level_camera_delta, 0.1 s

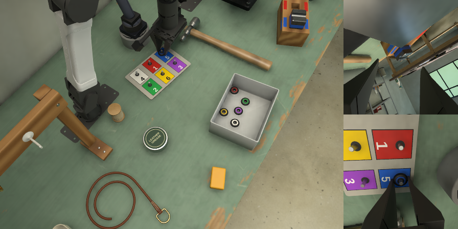R -73 683 566, -4 100 9, -84 -8 54, 25. L 255 557 717, 58 65 -49, 80 -56 21, 75. Camera 701, -5 90 44, 100 6 0

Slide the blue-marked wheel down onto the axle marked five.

R498499501501500501515 L500500500
